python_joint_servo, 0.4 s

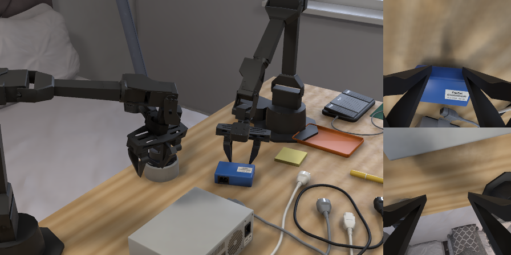R joints 62 4 96 10 93 -122, 182 -162 172, -26 -12 -96, 8 -99 11, 66. L joints 73 -2 132 0 39 19, 150 168 33, 5 -17 -98, 81 58 -6, 48. Camera 1051 -752 817, -68 57 -46, 65 76 -3
right.servo_j([1.086, 0.078, 1.681, 0.176, 1.621, -2.134])
right.gripper.move(0.066)
left.servo_j([1.278, -0.027, 2.311, 0.006, 0.677, 0.333])
left.gripper.move(0.048)

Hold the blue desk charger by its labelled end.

left.servo_j([1.273, -0.002, 2.279, -0.045, 0.658, 0.292])
